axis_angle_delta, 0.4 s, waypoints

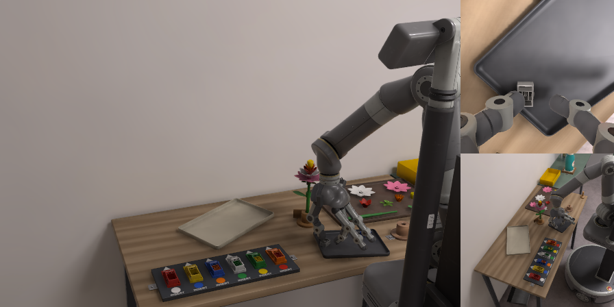R 371 176 41, -6 -5 -100, -77 -64 8, 28, tips 0 -27 176, 30 122 159, 0 24 178, -30 125 157. Camera -927 744 845, 91 -18 -36, -20 -98 0

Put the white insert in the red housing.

position: -2.0 -1.6 -0.1; rotation: 0.73 -0.62 -0.29 0.1; gripper: 2.7; thumb: 0.0 0.0 0.0; index: 0.0 0.3 -0.3; middle: 0.0 -0.1 0.0; ring: 0.0 0.0 0.0
